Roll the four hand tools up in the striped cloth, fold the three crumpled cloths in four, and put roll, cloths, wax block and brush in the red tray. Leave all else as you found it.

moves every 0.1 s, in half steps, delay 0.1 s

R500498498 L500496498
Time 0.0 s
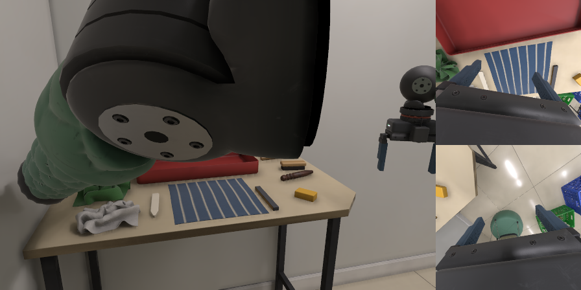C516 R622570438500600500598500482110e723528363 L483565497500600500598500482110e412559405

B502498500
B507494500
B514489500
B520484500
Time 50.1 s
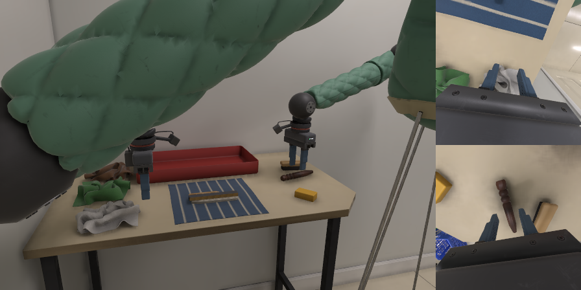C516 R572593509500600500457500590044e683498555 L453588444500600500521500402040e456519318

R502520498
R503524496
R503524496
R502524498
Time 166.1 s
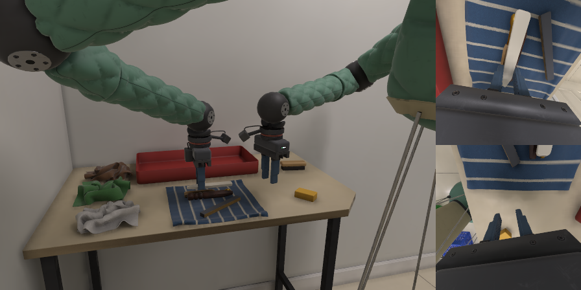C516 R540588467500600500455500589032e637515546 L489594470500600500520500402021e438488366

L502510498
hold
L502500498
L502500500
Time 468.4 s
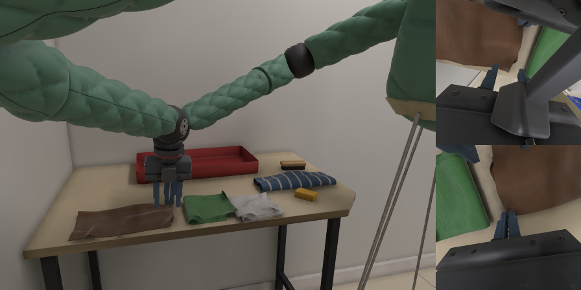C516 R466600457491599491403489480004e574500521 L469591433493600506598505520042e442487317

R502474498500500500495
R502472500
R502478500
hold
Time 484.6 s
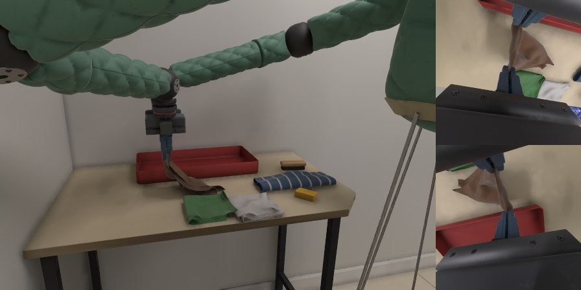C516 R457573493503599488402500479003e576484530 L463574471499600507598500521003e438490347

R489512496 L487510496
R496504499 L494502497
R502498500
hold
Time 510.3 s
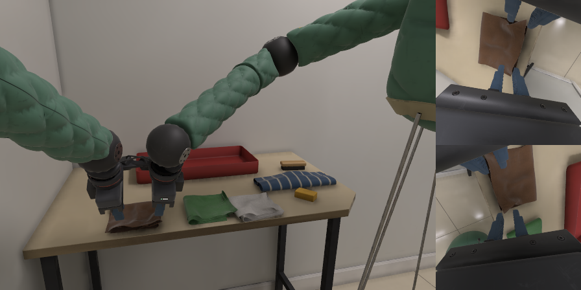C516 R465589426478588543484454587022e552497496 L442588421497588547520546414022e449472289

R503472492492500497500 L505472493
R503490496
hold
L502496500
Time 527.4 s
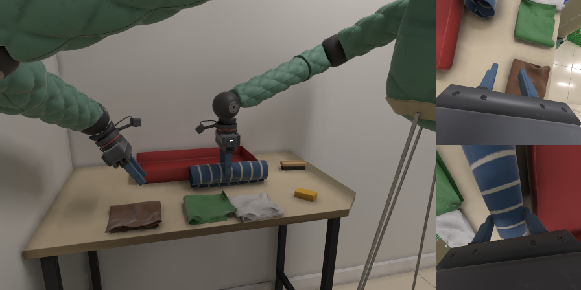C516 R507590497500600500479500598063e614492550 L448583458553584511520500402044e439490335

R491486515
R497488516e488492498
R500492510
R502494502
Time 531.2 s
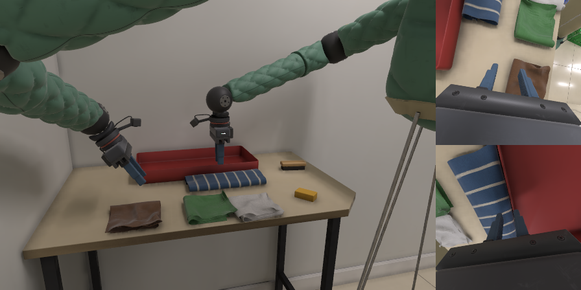C516 R503588507500600500479500598024e615489551 L448583458553584511520500402044e439490335

R504498501
R502498498500500500496
R502496498
R502496500500500500496
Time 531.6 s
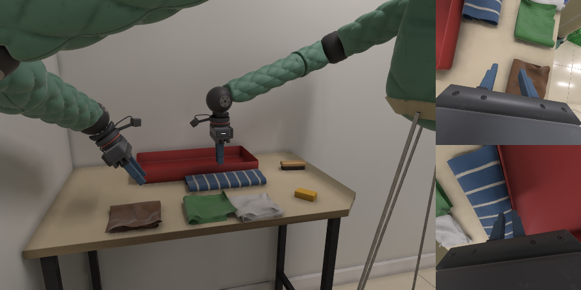C516 R503588507500600500479501598016e615489551 L449583458553584511520500402044e439490335

hold
R502498498502500502497
hold
R504496499500500500497
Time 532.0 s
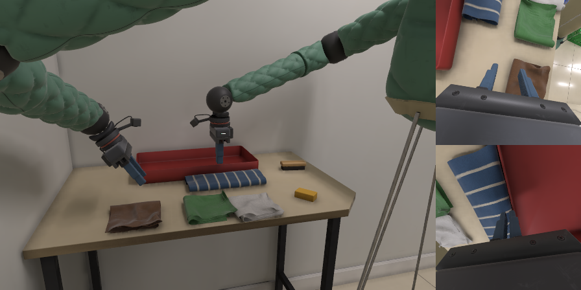C516 R503588507500600500479500598007e615489551 L448583458553584511520500402044e439490335

R504496501
R502498500500500500517 L502496500500500500504
R508496499500500502500 L506496503
R516492499499500504533 L508498510500500502508
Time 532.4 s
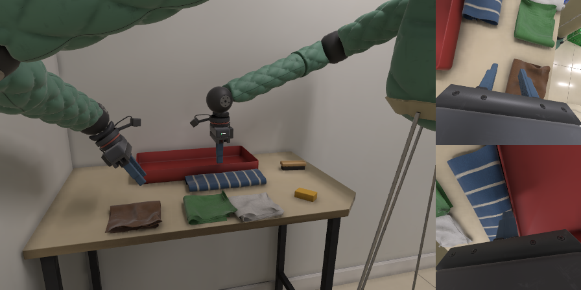C516 R504588507500600500479500598012e615489551 L449583458553584511520500402048e439490335

R529488499499500506500 L511498516499500504500
R539484499499500508517 L512498523499500504505
R541484497498500510500 L512500524499500504500
R541484497498500510505 L511500526499500504504
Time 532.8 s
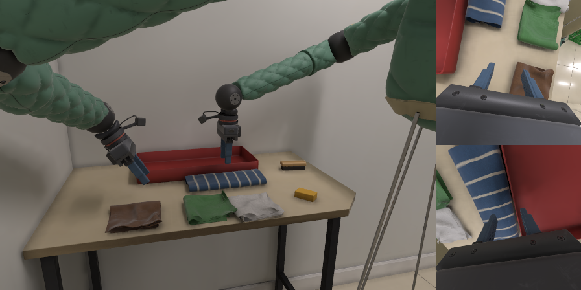C516 R511585507494600499479500598050e625489555 L451584463551585511520500402058e439491339

R543486498499500508500 L513500527499500504500
R543490498498500510506e543500510 L513500527499500504505
R545496496496500511500e549502509 L514500525
R549500499496500511506 L514500525499500504504
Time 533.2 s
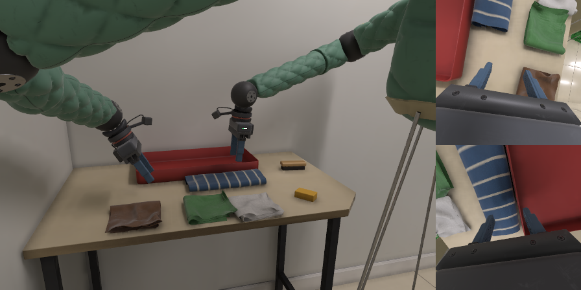C516 R520583507486599497479500598062e637488558 L453584469549586510520500402067e439493344

R549504499498500512500 L514500525
R549504499498500512506 L513500527499498504505
R549502499498500512500 L513500527499500504500
R547502498498500512505 L514500525499500504505
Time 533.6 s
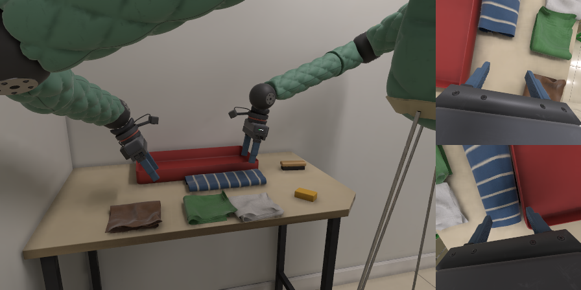C516 R530584507477597496479500598074e651490559 L455585475547588510520500402076e439494350

R549504499496500511500 L514500525499500504500
R549502501496500513506 L514500525499500504504e503506541
R551502499498500514500 L513500527499500504500e502504543
R549502499498500512506 L511498526499500504505
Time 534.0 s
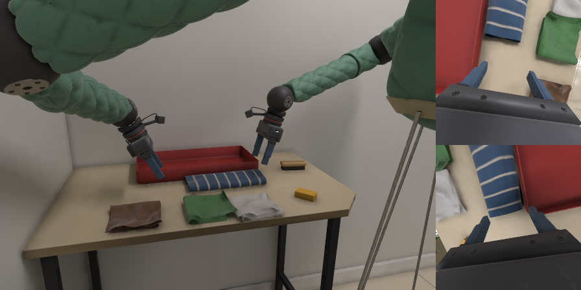C516 R540585507468595493479500598085e667491559 L458586480544589509521500402085e439494355

R549504499498500512500e556498496 L514500525499500504500
R547504498498500512500 L514500525499500504500
R541502499498500510500 L511500520499500504500
R531500499499500508500 L507500516
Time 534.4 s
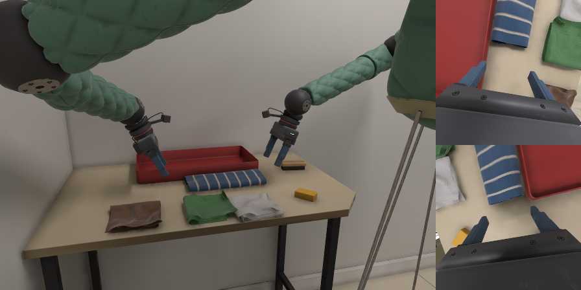C516 R550586507460591492479500598091e680491557 L460586486542590508521500402090e440495361

R518498499 L504498509
R507498497
hold
hold
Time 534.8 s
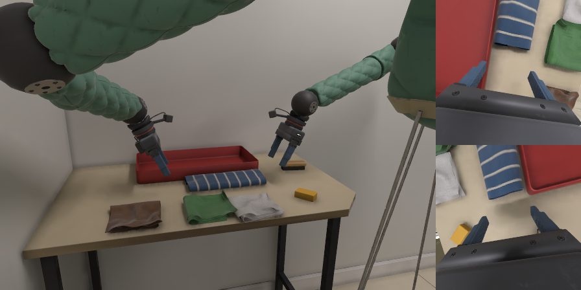C516 R552587507459591492479500598091e684491557 L461587487542590508521500402090e440495362

hold
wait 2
L503496496
hold
hold
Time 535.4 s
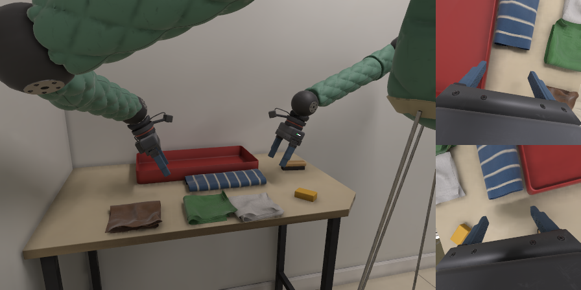C516 R552587507459591492479500598091e684491557 L461586487542590508521500402090e440495362

R501500496499500506500 L502500498503500496500
R501502494498500514500 L505500497504500489500
R501502492494500519500 L507502495504500480500
R502504490494500523500 L507504495504500476500
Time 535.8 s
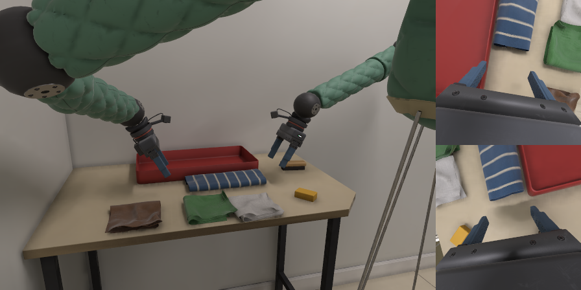C516 R552587506451587490479500598091e688493555 L461587487549586510521500402090e441498361

R502506490495500528500 L507504497507500475500
R502506490495500528500 L507504497507500473500
R500506488495500528500 L507504495505500472500
R500504488495500528500 L507506493505498472500
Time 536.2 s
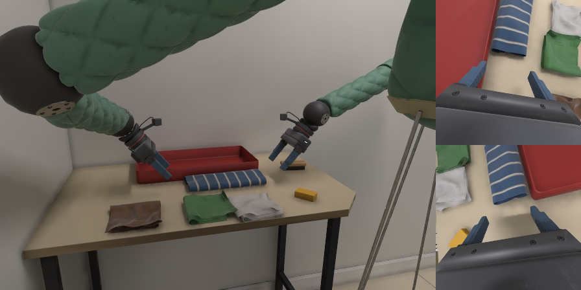C516 R552589504435575486479500598091e698499550 L462589486566574514521500402090e444504360

R502504488495500528500 L507504495507498475500e513528517
R502504488493500527500 L507504495507500475500
R501502492494500521500 L505500497504500478500
R503502494497500516500 L505500497503500484500
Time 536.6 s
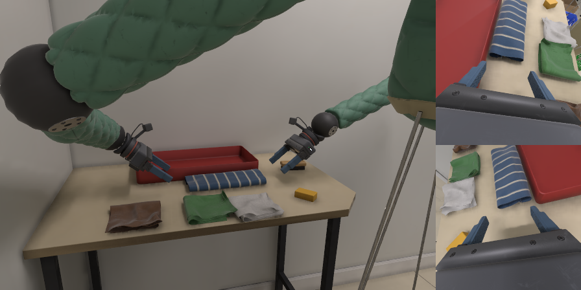C516 R552590502422561483479500598091e706507544 L463590485578560517521500402090e446510360

L502498498
hold
hold
hold
hold
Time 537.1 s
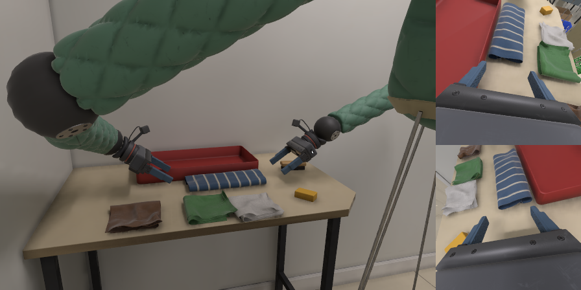C516 R552590502420558483479500598091e708508542 L464590485580558517521500402090e447511361

hold
R501496496
R499496496
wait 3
R498496498505496497494 L504496499495496503494
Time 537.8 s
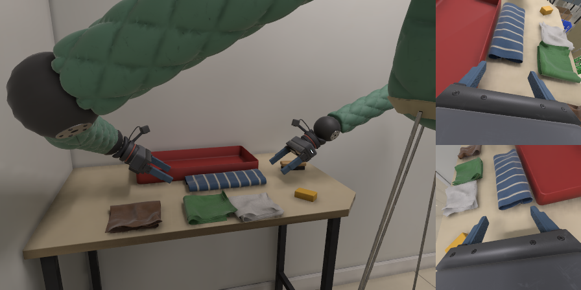C516 R552590502420558483479500598091e708509542 L464590485580558517521500402090e447511361

R496494499509492494488 L506494501490492508488
R492492501514488488500 L508490503487488514500
R490490500517486483494 L509490506483486517487
R487488502520484481500e422438551 L509488506480484519500
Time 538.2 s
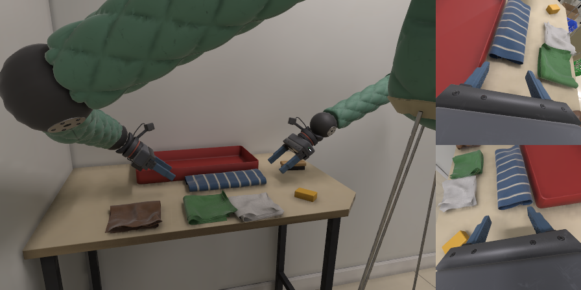C516 R550589502427566483471493595073e699501549 L465589486573567518530493405072e445507359

R489490502520482481494e418438548 L511488506480484519494
R489488504520482479500 L511486504480484519500
R489488502520484479494 L513488504480482519494
R489486502520484479500 L511486504480482519500e491470527
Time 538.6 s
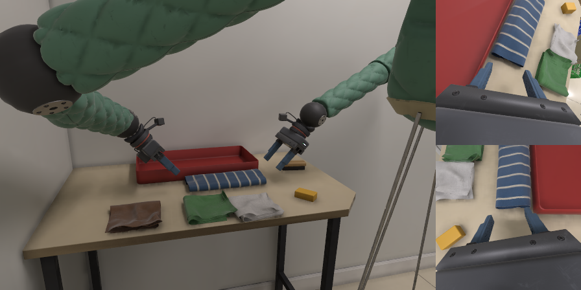C516 R547587503439578485457484589061e685489557 L467587488560579515544484412060e442500360

R490490500520482481500 L511488504480484519500
R489490502519480483500 L509488506483482517500
R491494504517476485495 L511494506485478516495
R489498504515472486500 L511498508486472512500
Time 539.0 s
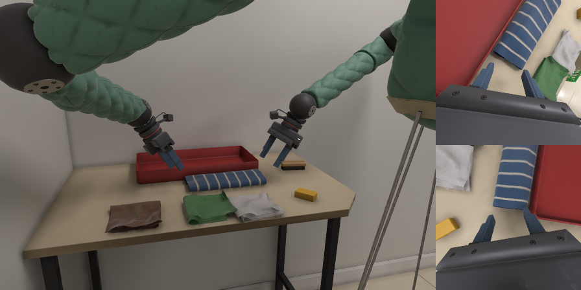C516 R545586504452587488441478578056e671480562 L469586489547587512559479422055e440494363

R489500502512470490500 L510502510488470510500
R489500502512470490500 L510502510488468510500
R491500503512470490496 L510500510488468510496e501494529
R489502504512468490500 L510502510488468510500e501492531
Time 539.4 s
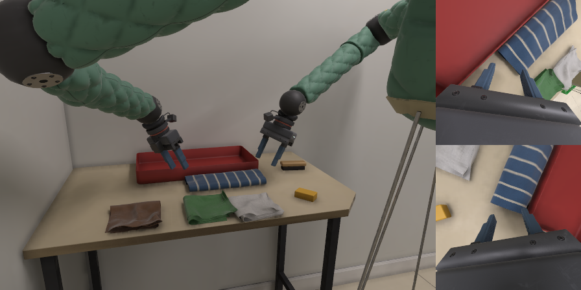C516 R542586505462592487423477560052e658470564 L471587492538592513577477441051e439492365

R491502504510468490500 L512502510488470510497
R491500504510468490500e437472499 L513502508488470510500
R491500504512468490495e452488497 L510500510490468510500
R491502503512470490500e450494495 L511502508488468510500
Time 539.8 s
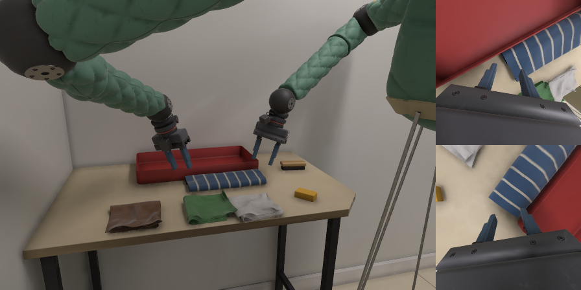C516 R539587506473595487409479537047e646464564 L473588494527595513590479463048e439490370

R491502504512470490500e454496496 L511502508488468510496
R491502504512468490500e448496493 L511502508488470510500
R491500506512468490496e447490492 L511502508488470510497
R489498506512470490500e453500491 L511500508488468510500
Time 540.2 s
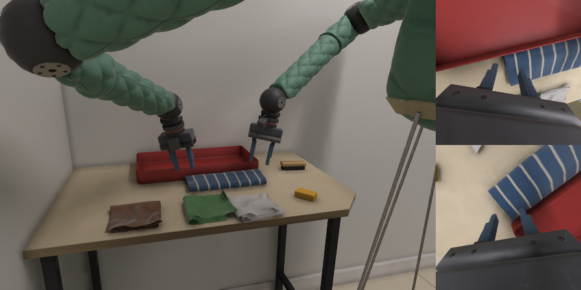C516 R537588508483598490402484512043e637461563 L475589496517598509598484487041e440489375

R491502504512470490500e465518492 L511502506488468510500
R491502506512468490500e459510491 L511500508488468512500
R493502507512470492500 L511502508490470510500
R493498505509476494500 L511500506492476509500
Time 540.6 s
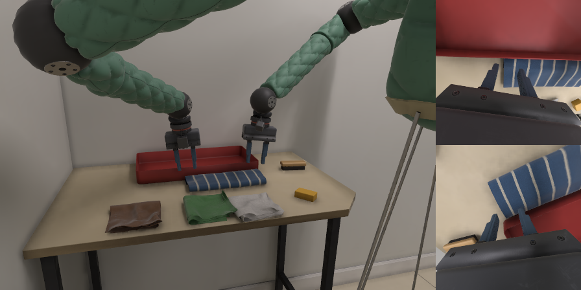C516 R534589509492600496401491488043e629461561 L477590498508600504599491513041e441490381

R495498503507482495497 L508498503493482505497
R500498502505490497500 L506496501495490503497
L502496498500498502497
hold
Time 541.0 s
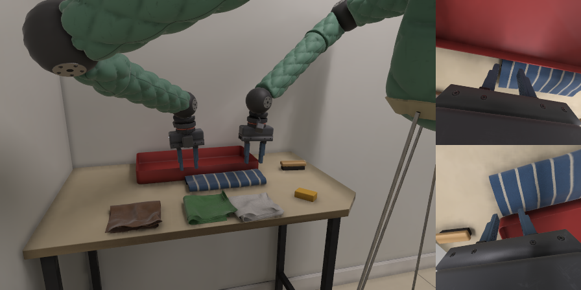C516 R533589510495600499402494479040e626460561 L478590499505600501598495521038e442490384

hold
L504498501
hold
hold
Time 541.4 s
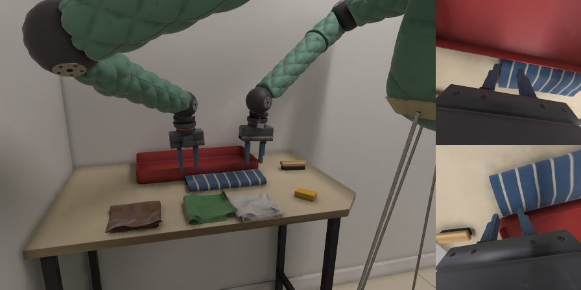C516 R533589510495600499402494479040e626460561 L478590499505600501598495521038e442490384

hold
hold
R504512499500500500497 L500510500500500500497
R506528501 L498522500500500500494
R506534503 L498528500
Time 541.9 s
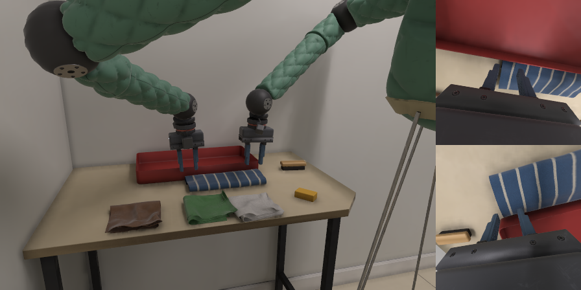C516 R534592510495600498402495479039e626462560 L477593499505600501598495521032e442492384

R506532503500500500494e501546494 L500526500
R504526501e509550496 L500522500
R504522499e509546496 L500518500
R504522499 L502518498
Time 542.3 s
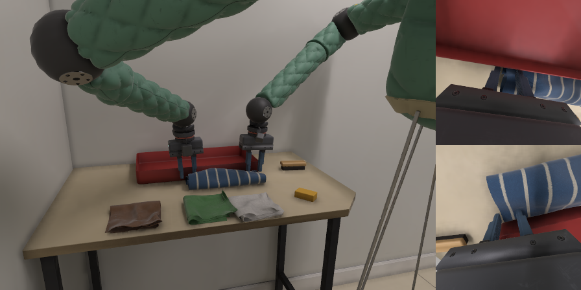C516 R534599511495600498402495479033e628470560 L477599499505600501598494521032e444494385

R502516498 L502516498
R500510498 L502510498
R502506498 L502506498
R502504498 L502502498
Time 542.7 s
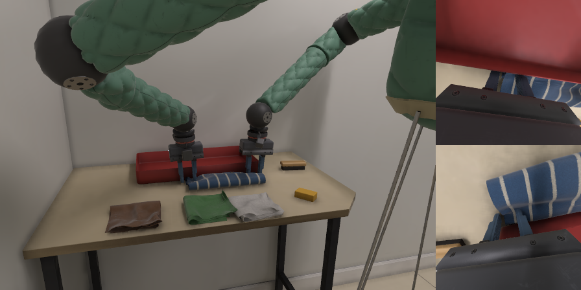C516 R534602511495600498402495479033e628472559 L477602499505600501598494521032e444496385

R502504498500500500495 L502502498500500500496
R500502498 L504500501
R498500498500500502491 L506498501500500500495
R498500498 L508498501500500498500
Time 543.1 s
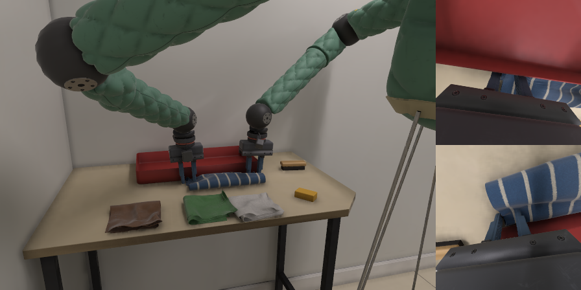C516 R533602511494600498402494479023e628473559 L477602499506600501598494521023e445497386

R498500498500500502495 L508498501500500498495
R496500497501500504500 L508498499500500498500e505504515
R498500498501500504495 L508498499501500496495e505504515
R496500497499500504500 L508498499501500496500
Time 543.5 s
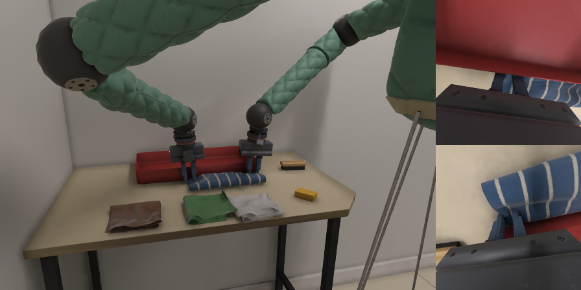C516 R532602510491600498403491479014e628474559 L478602499508600502597491521013e445496386

R496500497499500504493 L508498499501500496493
R496500497500500502493 L508498501500500498493
R496502497 L508500501
hold
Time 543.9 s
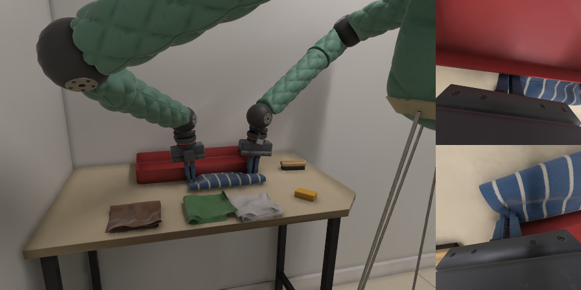C516 R532602510490599498403490480007e629474559 L479602500510599502597490521005e445497386

R498500498 L504498499
L504498499500500500490
R498500500
hold
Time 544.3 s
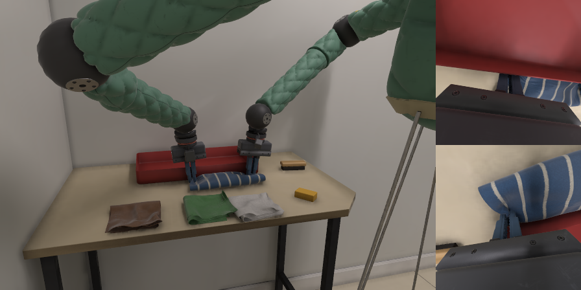C516 R531602510490599498403490480007e628474559 L480602500510599502597490521004e445497386

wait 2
R500498498 L504496499
R500494498 L504492499
R500490498 L502488498
R502486498 L502486498
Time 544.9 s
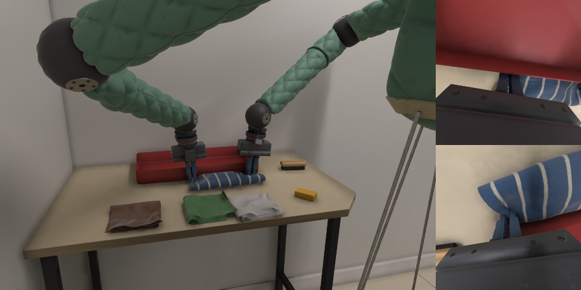C516 R531602510490599498403490480007e628474559 L480602500510599502597490521004e445496386

R502486498 L502484498
R502486498 L502484498
R502486498 L502486498
R502486498 L502486498
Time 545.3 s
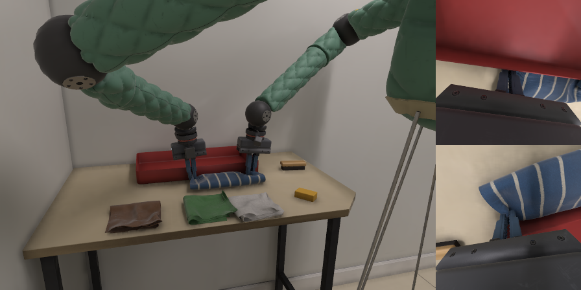C516 R531599510490599498403490480007e629472560 L480599500510599502597490521004e444495385

R502486498 L502486498
R502486498 L502486498
R502488498 L502488498
R502490498 L500490498
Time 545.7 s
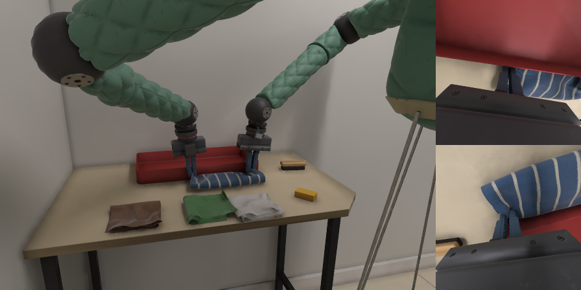C516 R531597510490599498403490480007e629471560 L480597499510599502597490521004e444494385

hold
hold
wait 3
R504498501
hold
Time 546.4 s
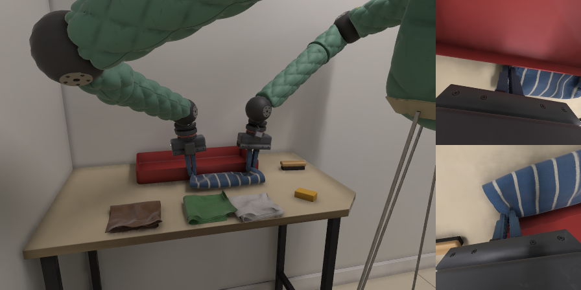C516 R531596510490599498403490480007e629471560 L480596499510599502597490521004e443494384

hold
L502496500
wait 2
R502494498 L503494496
R503492496 L503492496
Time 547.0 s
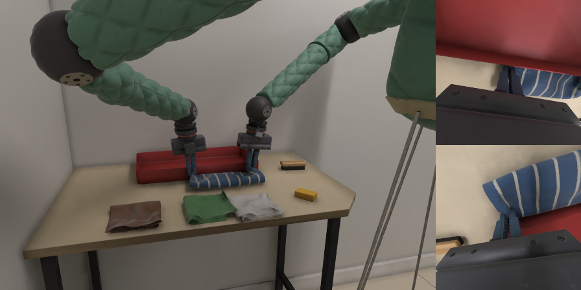C516 R531596510490599498403490480007e629470560 L480596499510599502597490521004e443494384

R503488494 L503488494
R503486494 L503486494
R503486494 L503486494
R503488492 L503486494
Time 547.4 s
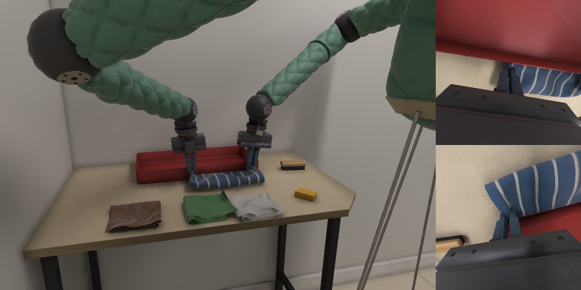C516 R531594509490599498403490480007e630469561 L480594499510599502597490521004e443493383

R503488492 L503484494
R503486494 L503484492
R503486494 L503486492
R503486492e490496498 L503486494
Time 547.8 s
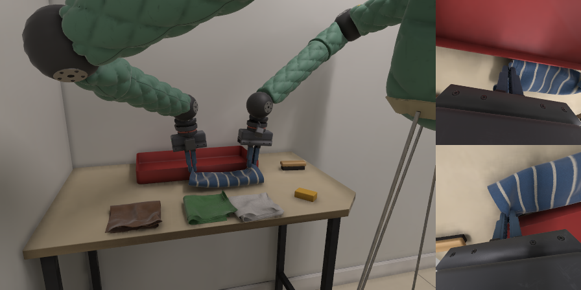C516 R531592508490599498403490480007e630468561 L481592497510599502597490521004e442492382

R503486492e490496498 L503484494
R503486492e490496498 L503484492
R506486491 L504486491
R506486491 L504486489e499494504
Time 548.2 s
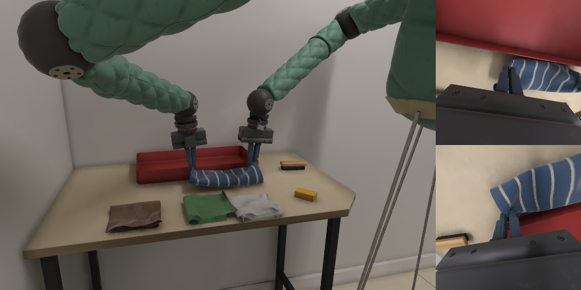C516 R531589506490599498403490479007e630466561 L481589496510599502597490521004e441491380

R504486491 L504486489
R504486489 L506486489
R504486489 L506486489
R504486491 L504486491
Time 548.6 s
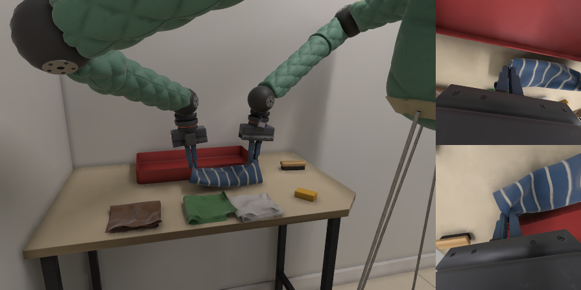C516 R532586504490599498403490480007e630465561 L482587494510599502597490521004e440489378

R503490492 L502488490
R505492493 L503490492
hold
R502496498
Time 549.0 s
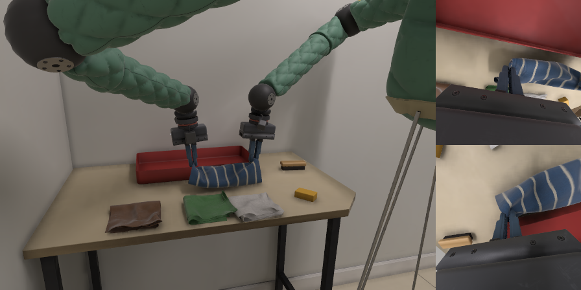C516 R532585503490599498403490480007e630464561 L482585492510599502597490521004e440488377

hold
hold
R505496497496500499500 L503496496498500500500
R505494493494500499500 L503494492496500499500
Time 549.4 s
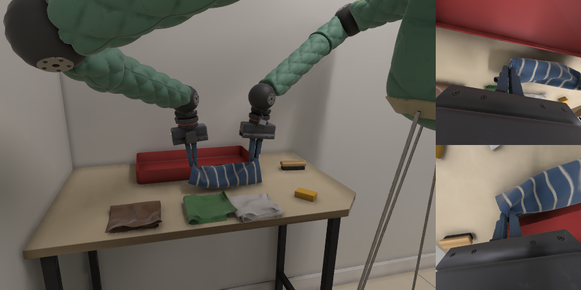C516 R532585503490599497403490480007e630464561 L482585492510599502597490521004e440488377

R504492487490498498500 L504492489494502499500
R505490485486498498500 L504492487494502499500
R507490485484500497500 L504492487494500499500
R507490483484500497500 L504492487492500499500
